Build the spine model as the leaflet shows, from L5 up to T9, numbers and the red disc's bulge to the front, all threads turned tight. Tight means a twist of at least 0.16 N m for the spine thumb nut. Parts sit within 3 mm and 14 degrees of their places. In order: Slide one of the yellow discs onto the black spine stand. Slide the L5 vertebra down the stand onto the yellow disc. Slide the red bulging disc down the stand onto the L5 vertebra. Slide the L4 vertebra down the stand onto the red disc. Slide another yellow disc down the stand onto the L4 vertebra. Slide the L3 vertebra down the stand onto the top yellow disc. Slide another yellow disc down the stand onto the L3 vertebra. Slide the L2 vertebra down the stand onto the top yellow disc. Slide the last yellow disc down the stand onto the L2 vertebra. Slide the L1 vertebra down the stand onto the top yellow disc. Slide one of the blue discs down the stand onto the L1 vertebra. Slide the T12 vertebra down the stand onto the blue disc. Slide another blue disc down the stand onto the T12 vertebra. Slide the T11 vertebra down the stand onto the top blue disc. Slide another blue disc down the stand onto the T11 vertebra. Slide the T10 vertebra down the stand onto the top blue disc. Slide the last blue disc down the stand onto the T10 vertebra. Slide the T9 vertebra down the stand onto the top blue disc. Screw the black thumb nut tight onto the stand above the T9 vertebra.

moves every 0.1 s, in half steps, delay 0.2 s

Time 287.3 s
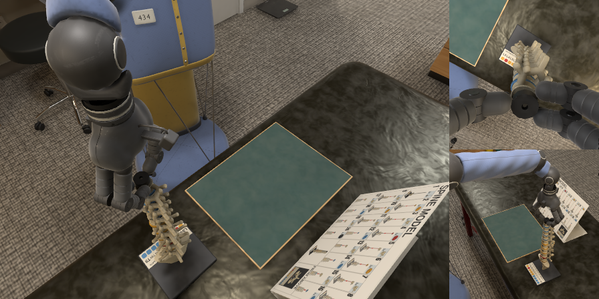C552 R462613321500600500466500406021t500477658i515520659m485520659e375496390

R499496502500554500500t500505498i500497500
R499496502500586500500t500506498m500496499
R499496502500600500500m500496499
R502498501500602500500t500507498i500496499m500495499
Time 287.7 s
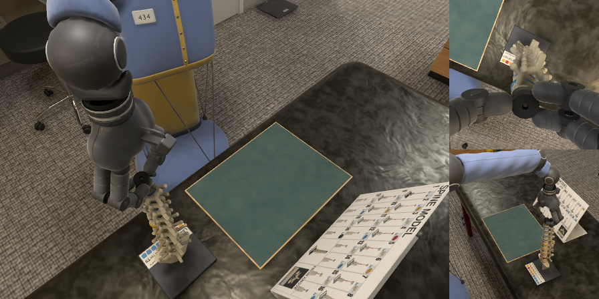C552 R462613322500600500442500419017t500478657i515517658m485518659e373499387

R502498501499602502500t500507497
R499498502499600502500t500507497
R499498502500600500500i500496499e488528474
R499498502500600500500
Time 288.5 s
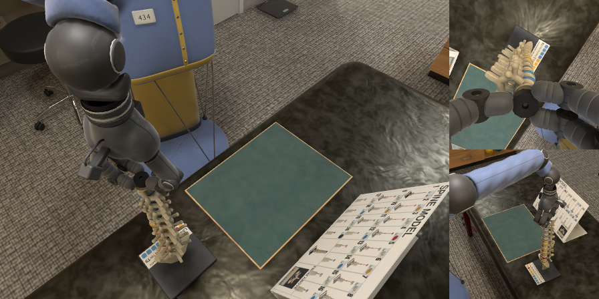C552 R462613321501600500416500554016t500479658i515516659m485517659e365512376

R501498504500596500500e494524482
R499498504500596500500
R498498506500596500500
R500500506500596500500e495524480
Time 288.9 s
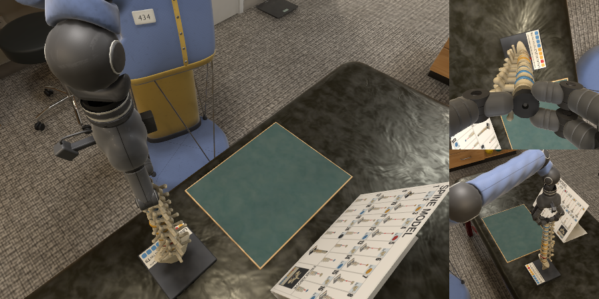C552 R462613321500600500475500597015t500479658i515516659m485517659e364516372

R500498506499596502500
R500498506499596502500
R500500506498596499500e496522484
R500498506498594499500e498512491
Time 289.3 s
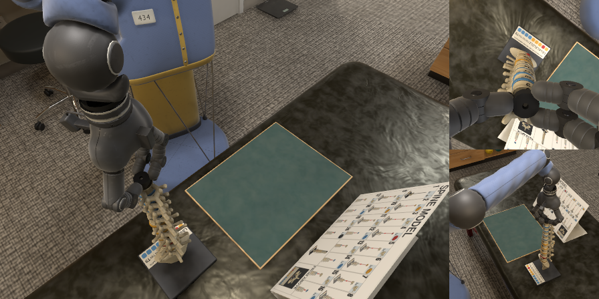C552 R462613321500600500546500589015t500479658i515516659m485517659e363520369

R502498507500592500500e503506495
R503498505500590500500e503506495
R503498505499588502500e505492505
R503498505499588502500e505494503
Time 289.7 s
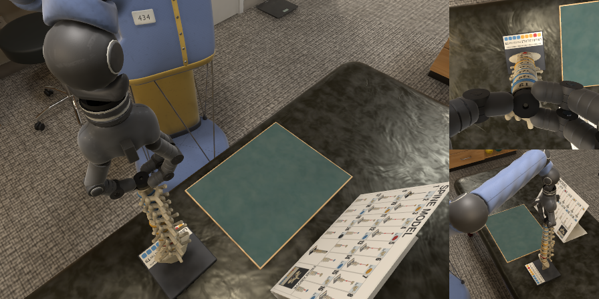C552 R461613321500600500593500537015t500479658i515516659m485517659e362522368

R503498505498588499500
R503500505498588499500t500507497i500495497e497516489
R503498505500588500500e507494504
R503498503500590500500e507494504
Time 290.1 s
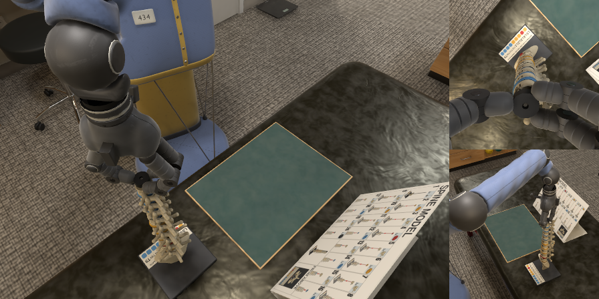C552 R461613321500600500596500472015t500479658i515516659m485517659e362522368

R503498503499592502500
R503498503500594500500e500520485
R503500503500596500500
R501498502498590499500e499516487
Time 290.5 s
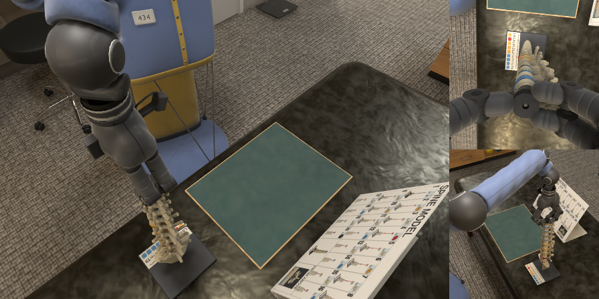C552 R462613322500600500556500417015t500479658i515516659m485517659e363522368

R501498502500556500500
R501498502500520500500
hold
hold
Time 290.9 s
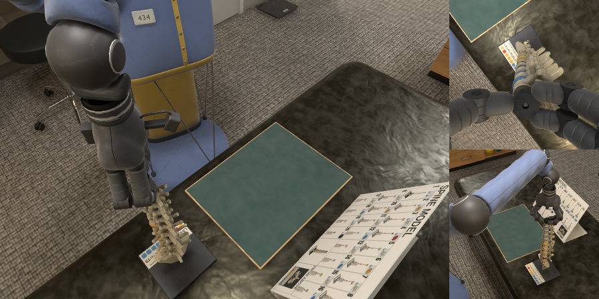C552 R462613322500600500507500400015t500479658i515516659m485517659e362524367

Rt500504498i500498499m500498499
Rt500499500i500499500m500499500
Rt500498500i500501500m500502500
Rt500497500i500503500m500503500
Rt500497500i500504500m500505500
Rt500494500i500508500m500508500
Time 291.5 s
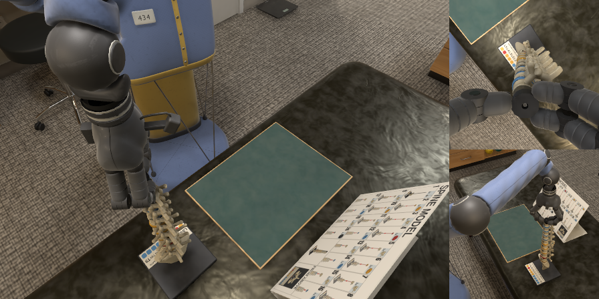C552 R462613321500600500507500400019t500477658i515517659m485518659e362524367

Ri500507501
Rt500497500i500506501
Rm500502501
hold
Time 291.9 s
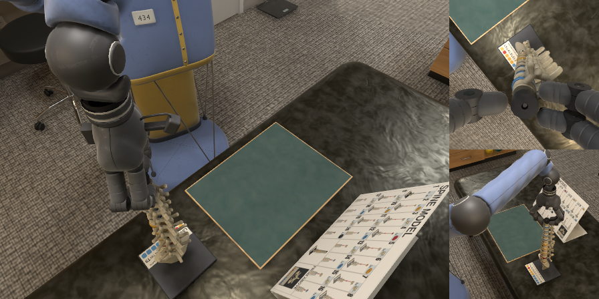C552 R462613321500600500507500400032t500471658i515525659m485526659e362524367

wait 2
R501498502500478500500e506486508
R501498502500440500500
R501496504500414500500e507478514
R501496504500406500500
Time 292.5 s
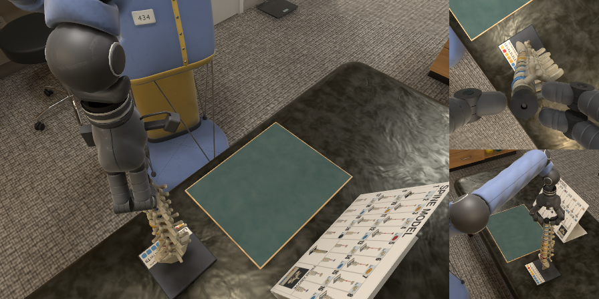C552 R462613321500600500528500404033t500471658i515526660m485527660e363521368

R501496502500404500500e507482514
R499498502500404500500
R501496502500404500500e505484514
R501496502500404500500
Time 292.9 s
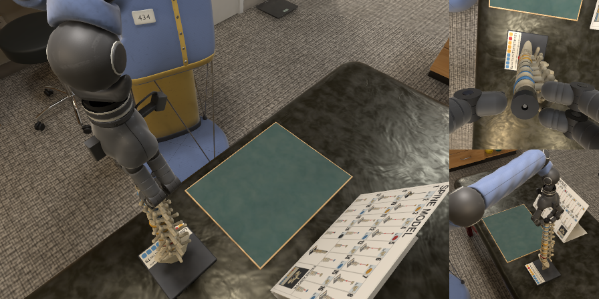C552 R462613322500600500585500447033t500471658i515526660m485526660e364516372

R499496504500404500500e507482514
R501496504500404500500
R501498502500402500500e509480515
R502498501501400498500
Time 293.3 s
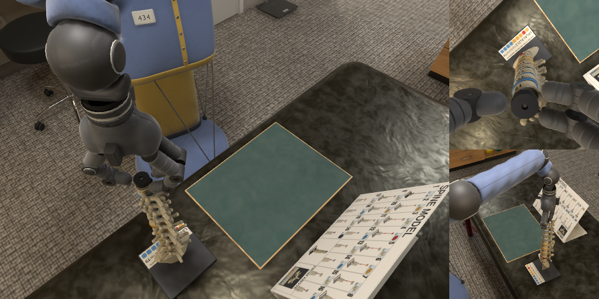C552 R462613322500600500599500516033t500471658i515526660m485526660e366512376

R499496502500400500500e509480519
R499498504500400500500
R501494502500400500500e515476521
R501496502500400500500
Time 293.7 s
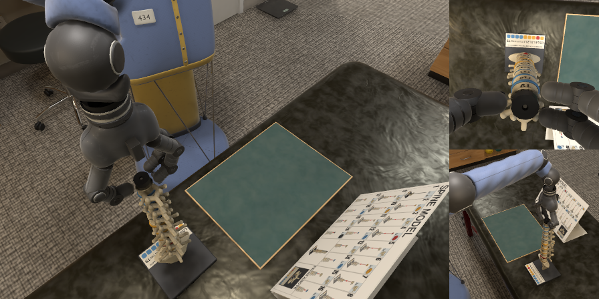C552 R462614321500600500560500580033t500471658i515526660m485526660e368507380

R501496502500400500500e517476521
R502498501501400498500
R501496502501400498500e519478524
R501496502498400499500
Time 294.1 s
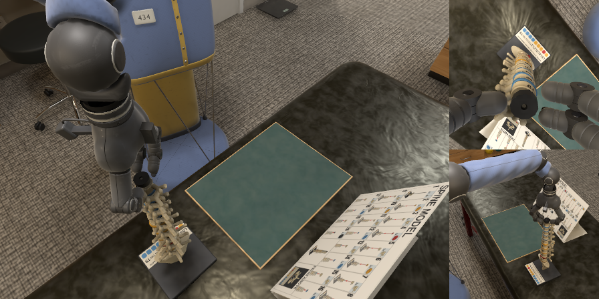C552 R462614321500600501488499599033t500471658i515526660m485526660e371501385

R503496503498400499500
R501496502500402500500
R501498502500404500500e507496504
R501498504501406498500e498506493
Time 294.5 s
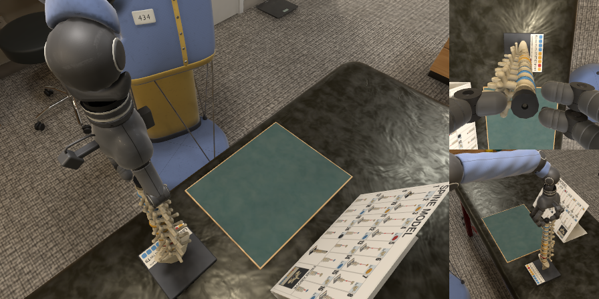C552 R462613321500600500423500564033t500471658i515526660m485526660e376495391

R501498504501404498500e498506491
R501496502500404500500e502504494
R503496503500404500500e503504495
R503496505500404500500e503506495
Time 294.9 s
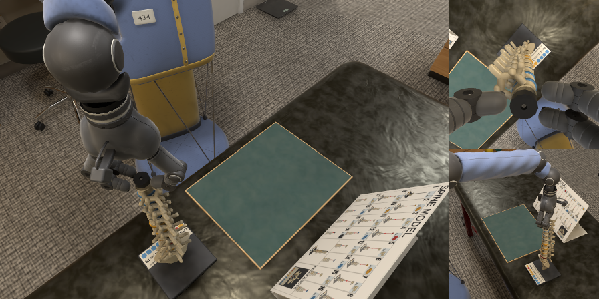C552 R462613321500600500400500497033t500471658i515526660m485526660e376495391

R501496504500404500500e502504494
R501498504500404500500e502504494
R501498504500404500500e502504494
R501498502500408500500e502506494
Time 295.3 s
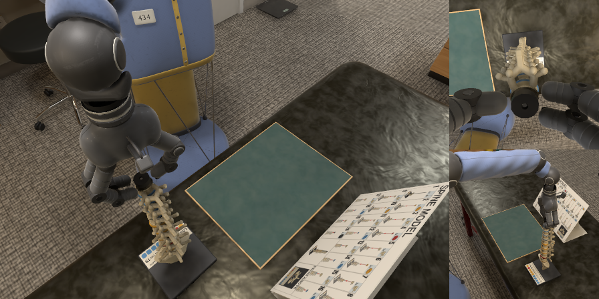C552 R462613321500600500427500431033t500471658i515526660m485526660e376495391

R501496502500438500500
R501496502500474500500
hold
hold
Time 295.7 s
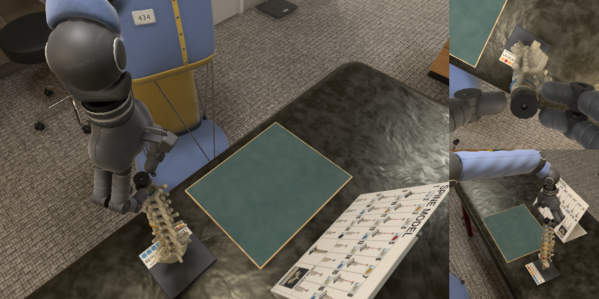C552 R462613321500600500466500406033t500471658i515526660m485526660e376495392

Rt500504501i500498501m500497500
Rt500512501i500490501m500489500e495510486
R501496504t500513500i500488500m500488500e491516481
Rt500500499i500500499m500500499
Rt500499498i500503499m500502499
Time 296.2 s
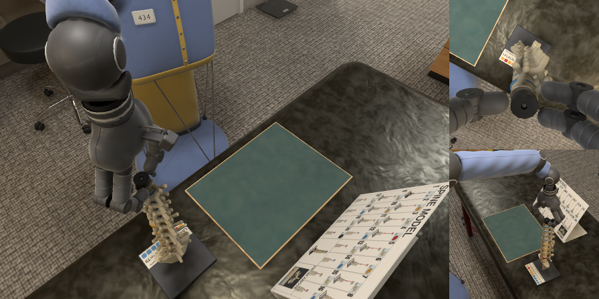C552 R462613322500600500466500406022t500477659i515522661m485521660e375496391

Rt500502496i500502498m500500497
Rt500505496i500497498m500497498
hold
R499496502500504500500t500507497i500495499m500495499
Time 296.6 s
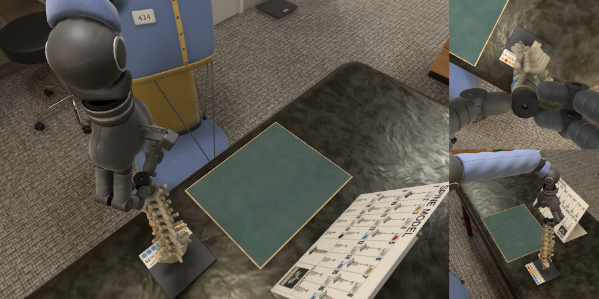C552 R462613322500600500466500406022t500477658i515521659m485521659e375497390

R499496502500534500500
R499496502500574500500
R500496500500596500500t500507498i500496499m500495499
R500496500500602500500t500507497
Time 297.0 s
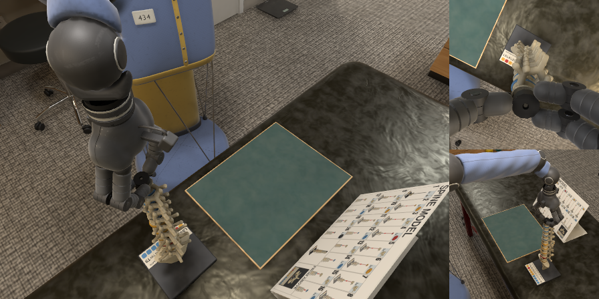C552 R462613322500600500450500414018t500478658i515518659m485519659e373499388

R499496502500602500500
R499498502499600502500t500508497e489528472
R499498502499602502500
R499498504499602502500
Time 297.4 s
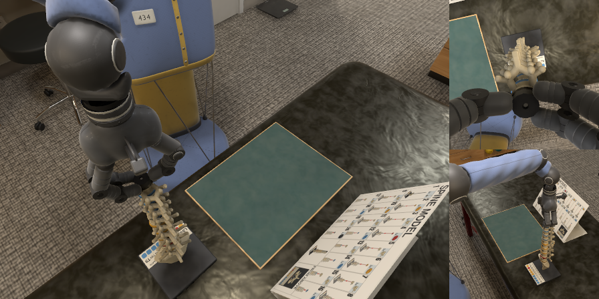C552 R462613321500600500404501472017t500478658i515518659m485518659e369505382

R499498504500600500500e488530474
R499498504498600499500
R499498504498600499500
R499498504500600500500e494526478
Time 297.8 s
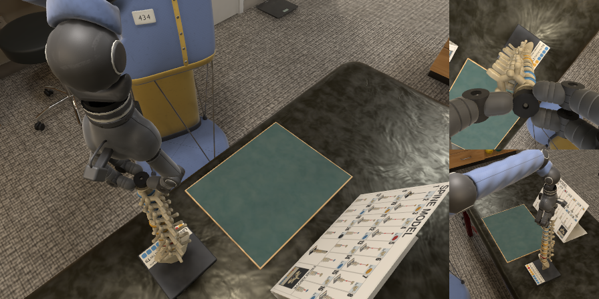C552 R462613321500600500411500546017t500478659i515518659m485518659e366510377

R498498506499598502500
R500498506499596502500
R500498506500596500500e495526480
R500498506500596500500
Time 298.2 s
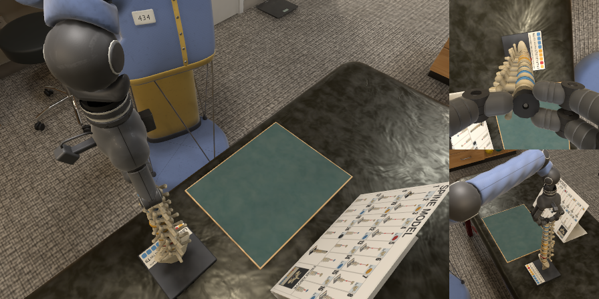C552 R462613321500600500466500594017t500478659i515518659m485518659e364515373

R500498506500596500500
R500498506500596500500e496522482
R502500507499596502500
R502498507499596502500
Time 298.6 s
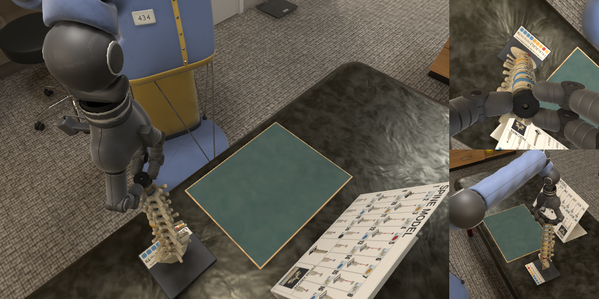C552 R461613321501600500538499593017t500479659i515518659m485518659e362520370

R503498505498594499500e502508494
R503500505498590499500
R503498505500588500500e505492503
R503498503500588500500e509488506
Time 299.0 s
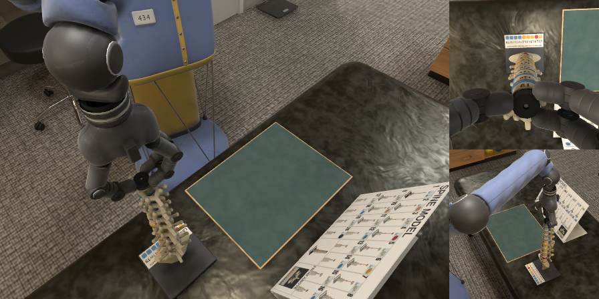C552 R461613321500600500589500545017t500479659i515518659m485518659e362522368

R505498505499588502500
R503498503500588500500e501516488
R503498503500588500500e503502497
R503498503499588502500e507492506
